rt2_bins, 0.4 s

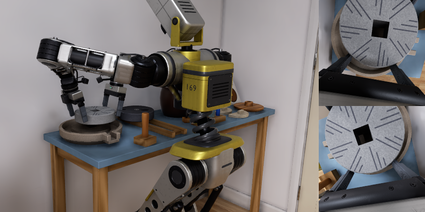R 446 55 103, 1 24 -97, 100 -8 -1, 110. L 458 220 104, -3 -24 -97, -100 8 1, 110. Base. Camera -882 1024 527, 70 -67 -23, -69 -72 2

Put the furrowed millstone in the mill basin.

0 133 139 122 129 128 124 0 135 139 122 128 128 125 0 128 128 128
